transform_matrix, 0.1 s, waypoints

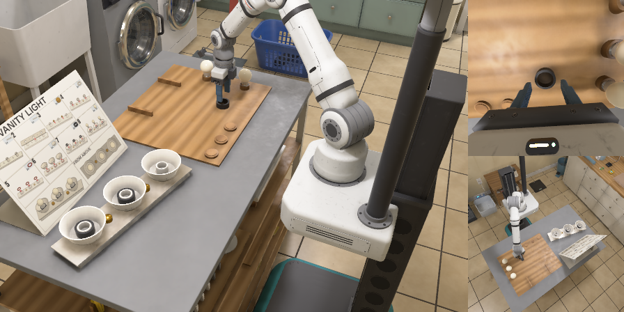R 550 -276 62, 0 0 -100, 1 -100 0, 59. Base. Camera -62 1081 1015, 29 -71 -64, -92 -40 2
matrix: 1.000 0.008 -0.004 0.550 0.008 -1.000 -0.001 -0.276 -0.004 0.001 -1.000 0.062; gripper: 0.059
base: 0.000 0.000 0.000

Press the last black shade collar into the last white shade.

matrix: 1.000 0.008 -0.004 0.552 0.007 -1.000 -0.001 -0.275 -0.004 0.001 -1.000 0.034
